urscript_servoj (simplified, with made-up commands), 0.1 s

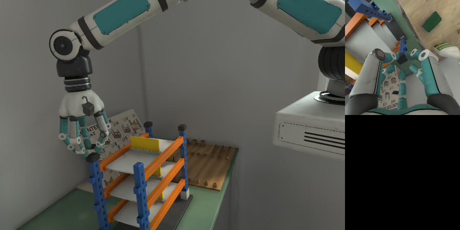R joints -46 49 66 1 66 24, 522 486 1148, -3 -1 -100, 93 37 -3, 37, tips 0 -27 146, 27 -8 147, 16 22 146, -15 21 146, -26 -9 146. Torso joints 875. Base. Camera -13 699 1368, 69 -67 -26, -71 -71 -5
servoj([-0.8042, 0.8611, 1.1592, 0.0129, 1.1478, 0.4191])
rq_move(195)
set_thumb([0.000, -0.027, 0.146])
set_index([0.027, -0.008, 0.147])
set_middle([0.016, 0.022, 0.146])
set_ring([-0.015, 0.021, 0.146])
set_little([-0.026, -0.009, 0.146])
set_torso([0.875])
set_base([0.000, 0.000, 0.0000])

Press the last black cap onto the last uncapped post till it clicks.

servoj([-0.7554, 0.8587, 1.1151, 0.0116, 1.1959, 0.3715])
rq_move(194)
set_ring([-0.016, 0.022, 0.146])
set_little([-0.027, -0.009, 0.146])
